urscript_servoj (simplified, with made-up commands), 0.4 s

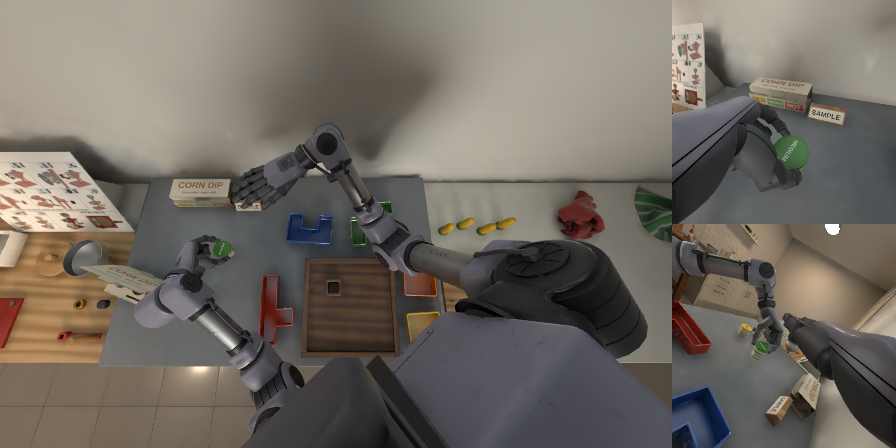R joints 21 1 107 63 -97 -51, 510 -78 1007, 9 43 -90, 19 88 44, 30, tips 55 104 74, 30 143 97, 5 154 102, -20 145 97, -44 122 86. L joints 10 -5 108 20 -78 12, 529 144 921, 0 -50 -87, -100 0 0, 30, tips 15 -14 124, 23 -75 125, 5 -44 64, -12 -42 57, -27 -39 52. Torso joints 500. Base. Camera 199 -34 1585, 24 -20 -95, -65 -76 0
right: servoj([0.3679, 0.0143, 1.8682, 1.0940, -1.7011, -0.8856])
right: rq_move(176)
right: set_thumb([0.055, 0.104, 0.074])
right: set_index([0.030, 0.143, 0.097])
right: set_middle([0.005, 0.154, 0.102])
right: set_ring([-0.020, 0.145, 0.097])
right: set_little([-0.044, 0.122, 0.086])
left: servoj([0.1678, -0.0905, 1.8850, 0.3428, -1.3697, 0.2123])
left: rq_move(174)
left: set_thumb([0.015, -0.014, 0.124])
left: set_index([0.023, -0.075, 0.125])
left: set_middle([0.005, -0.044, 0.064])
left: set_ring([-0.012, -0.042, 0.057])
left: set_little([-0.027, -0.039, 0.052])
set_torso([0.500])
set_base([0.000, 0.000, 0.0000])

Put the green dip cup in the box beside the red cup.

right: servoj([0.3674, 0.0130, 1.8687, 1.0929, -1.7013, -0.8856])
right: rq_move(175)
right: set_index([0.030, 0.143, 0.096])
right: set_ring([-0.020, 0.144, 0.098])
right: set_little([-0.044, 0.121, 0.086])
left: servoj([0.1681, 0.1327, 2.0479, 0.5251, -1.4702, 0.3679])
left: rq_move(214)
left: set_thumb([0.017, -0.026, 0.123])
left: set_index([0.022, -0.063, 0.123])
left: set_middle([0.005, -0.045, 0.063])
left: set_ring([-0.012, -0.042, 0.056])
left: set_little([-0.027, -0.040, 0.051])
set_base([0.000, 0.000, 0.0001])
